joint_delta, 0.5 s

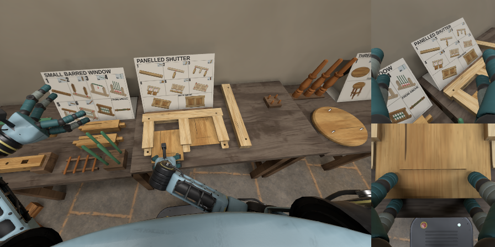R joints 2 0 -60 96 -27 -80 150, 365 55 27, 54 0 -84, 0 -100 0, 81, tips 19 -49 131, 19 49 131, -19 49 131, -19 -49 131. L joints -11 12 43 129 -87 74 -154, 436 317 361, 80 -60 -7, -60 -76 -25, 112, tips 19 66 131, 19 -66 131, -19 -66 131, -19 66 131. Torso joints 788. Base. Camera 122 -5 677, 56 -6 -83, -10 -100 0

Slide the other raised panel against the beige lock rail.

R572474543427554529470501t500500500i500501499m500501501r500500500 L500500501500501500500500 B500500500
